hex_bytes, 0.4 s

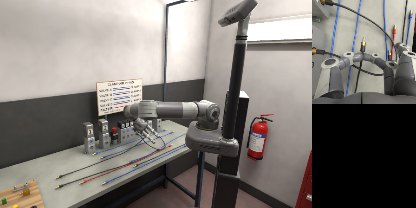R -60 644 1338, 44 86 28, 71 -14 -69, 0, tips 0 -15 159, 30 95 176, 0 4 161, -30 98 175. Base. Camera 720, 1 27 96, 100 -2 0

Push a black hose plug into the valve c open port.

84A789692A338D7371FF78008008008008008008008008008007DD80D800800800
